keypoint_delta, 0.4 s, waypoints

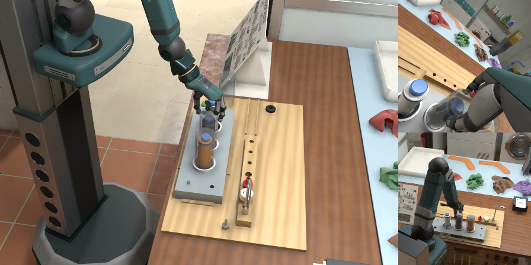R 55 916 1121, 0 100 0, 91 0 -41, 37, tips 18 12 125, 13 84 126, 6 44 70. Base. Camera 1096, 2 66 75, 100 -3 0

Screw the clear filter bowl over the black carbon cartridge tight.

R500500500508500496492500503t473507499i526493500m500500500 B500500500
